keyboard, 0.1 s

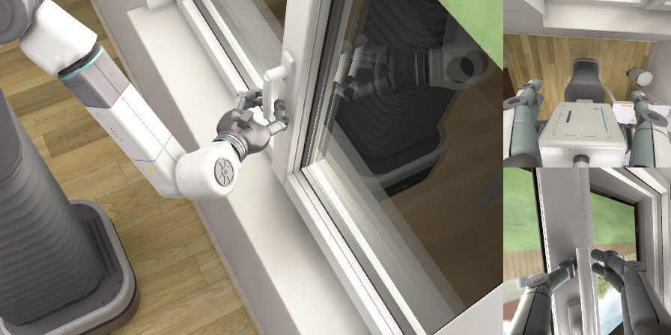R 49 851 617, 45 32 84, -88 -3 48, 12, tips 0 -16 145, 12 14 146, -12 14 146. L -366 589 807, 0 100 0, 45 0 -89, 126, tips 0 75 145, 12 -74 147, -12 -74 147. Camera 2173, 1 87 49, 100 -2 0

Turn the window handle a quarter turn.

R> d3 s6 k2 l2
